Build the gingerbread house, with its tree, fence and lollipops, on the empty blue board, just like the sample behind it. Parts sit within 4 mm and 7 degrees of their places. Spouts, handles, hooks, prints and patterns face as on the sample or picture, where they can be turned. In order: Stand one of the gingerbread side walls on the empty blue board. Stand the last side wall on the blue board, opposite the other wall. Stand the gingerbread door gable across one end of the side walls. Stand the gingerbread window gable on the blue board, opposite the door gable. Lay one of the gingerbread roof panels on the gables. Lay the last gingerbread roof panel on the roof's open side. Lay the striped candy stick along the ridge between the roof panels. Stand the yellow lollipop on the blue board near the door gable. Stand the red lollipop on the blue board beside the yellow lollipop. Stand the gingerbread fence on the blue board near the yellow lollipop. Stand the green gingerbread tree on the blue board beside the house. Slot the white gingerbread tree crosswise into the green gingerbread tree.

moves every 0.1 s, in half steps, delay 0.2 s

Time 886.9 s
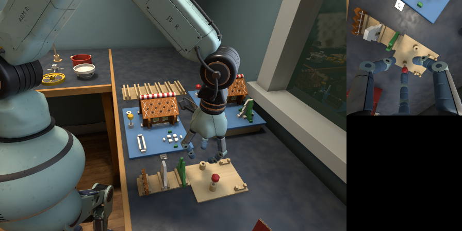C536 R529605347498600500596501527042t500471647i525515647m475514647e460496372

R517532485
R504518499
hold
hold
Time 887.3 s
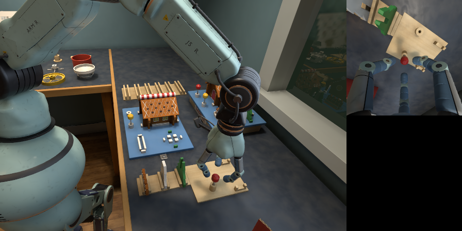C536 R535612342499600500596501527042t500471647i525515647m475514647e466503368

R500500500
R500502500t500505500i496498500m505497500
R500506500
R500512500t500505500i496498500m505497500
R500520500t500505500i496498500m505497500
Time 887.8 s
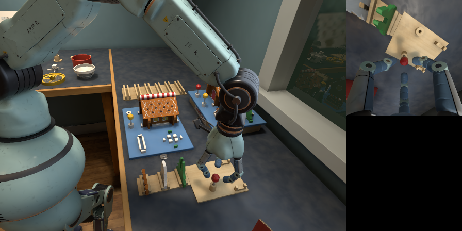C536 R535612342499600500596501527036t500474647i523513647m478513647e466503368

R500528500t500505500i496498500m505497500
R500524500t500505500i496498500m505497500
R500516500t500505500i496497500m505497500
Rt500505500i496497500m505497500
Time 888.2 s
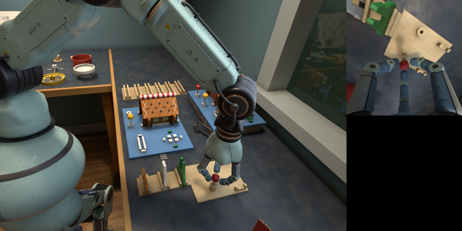C536 R535617342499600500596501527025t500480647i519511647m483509647e468505368

R500502500t500505500i496497500m506497500
Rt500501499i498499499m503499498
Rt500505497i493496496m507496495
Rt500509495i488494493m512493492
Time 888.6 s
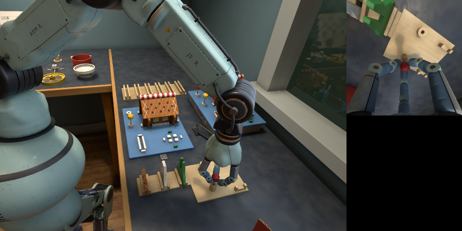C536 R535618342499600500596501527018t500483647i517509647m487508648e468505368

Rt500511495i486492493m514492492
hold
hold
hold
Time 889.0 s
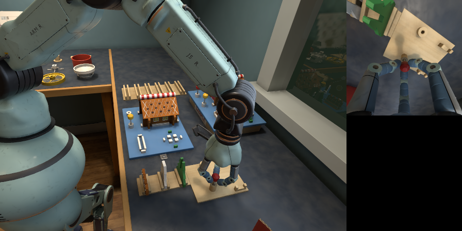C536 R535618342499600500596501527016t500484646i516509646m487507646e468506368

R500486500
R500468502
R493440507
R483420517
R462418542
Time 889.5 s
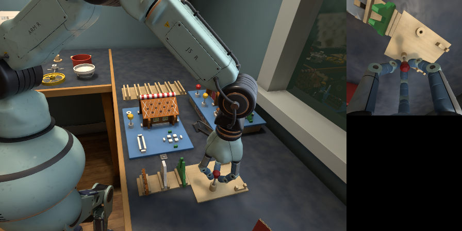C536 R535611343499600500596501527016t500484646i516509646m487507646e465502369

R443430564
R430446580
R422462587
R420476591
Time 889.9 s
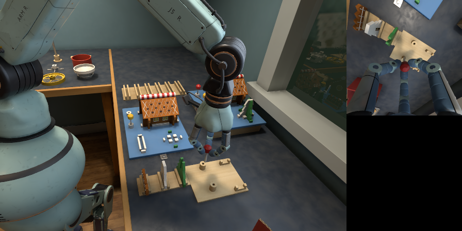C536 R524596355500600499596500527016t500484646i516509646m487507646e452488378

R420484591
R420488591
R420492591
R419496593
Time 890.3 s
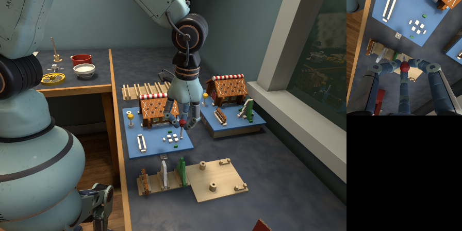C536 R506591374500600499596500526016t500484646i516509646m487507646e436478388

R419498593
R417498592
R417500592
R420506591
